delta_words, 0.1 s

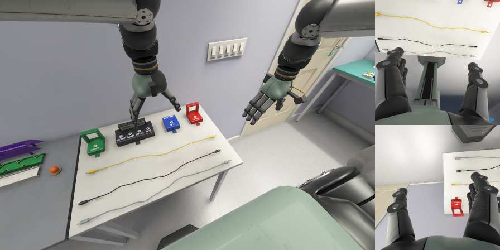R 300 356 402, 0 100 0, -92 0 -39, 126, tips 0 -75 145, 23 74 147, 0 74 147, -23 74 147. L -103 305 340, 0 100 0, 92 0 39, 126, tips 0 76 145, 23 -74 147, 0 -74 147, -23 -74 147. Base. Camera 1443, 0 73 68, 100 0 0

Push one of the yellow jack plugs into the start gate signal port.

R right 2 down 3 away 4 tipaway 0 L right 2 down 2 away 4 tipaway 0
